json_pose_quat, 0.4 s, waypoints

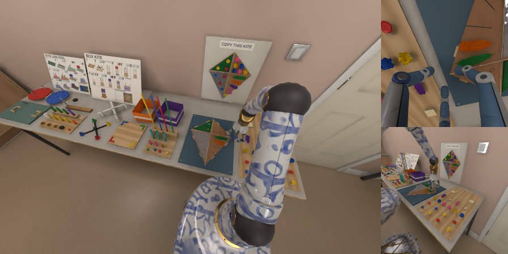R 518 -1 816, 0 1 -100, 73 68 0, 46, tips 0 -31 146, 27 15 147, -27 16 147. Base. Camera 12 170 1520, 58 15 -80, 25 -97 0
{"arm": {"position": [0.518, -0.001, 0.816], "rotation": [0.004, -0.400, -0.917, -0.004], "gripper": 0.046, "thumb": [0.000, -0.031, 0.146], "index": [0.027, 0.015, 0.147], "middle": [-0.027, 0.016, 0.147]}, "base": [0.000, 0.000, 0.000]}

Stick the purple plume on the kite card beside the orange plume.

{"arm": {"position": [0.544, -0.059, 0.814], "rotation": [0.001, -0.153, -0.988, -0.002], "thumb": [0.000, -0.031, 0.147], "index": [0.028, 0.016, 0.147]}}
